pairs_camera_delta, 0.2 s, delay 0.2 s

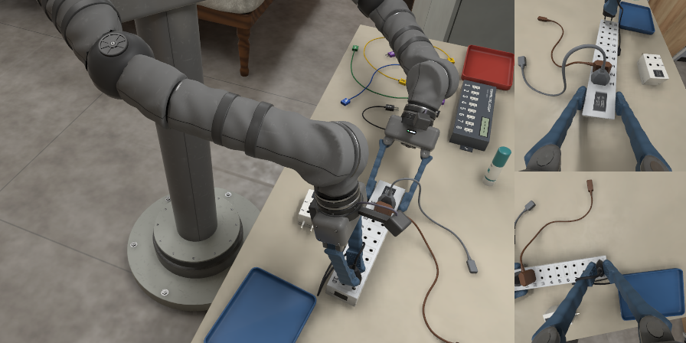R 156 164 787, 23 76 61, -48 63 -61, 12. L 262 54 966, -35 94 7, -88 -35 33, 55. Camera 762, 0 -68 -73

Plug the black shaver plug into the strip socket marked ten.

R: position x=+0 y=+6 z=+6 grip=-12 | L: position x=+0 y=+0 z=+0 rotation rx=+0.0 ry=-0.1 rz=+0.0 grip=-10
